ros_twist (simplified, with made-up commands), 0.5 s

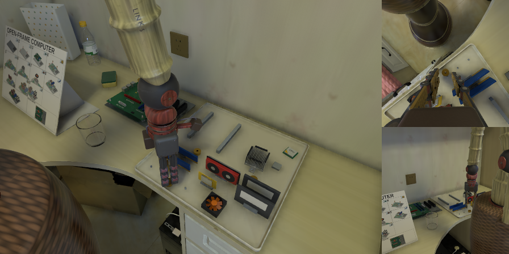R 354 -231 842, 0 1 -100, 83 56 0, 35. Base. Camera -2 -407 1379, 70 21 -68, 29 -96 0

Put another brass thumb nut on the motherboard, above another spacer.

twist: {linear: {x: -0.001, y: 0.000, z: -0.008}, angular: {x: 0.00, y: 0.00, z: 0.01}}
gripper: {position: 0.035}
cmd_vel: {linear: {x: 0.000, y: 0.000}, angular: {z: 0.000}}
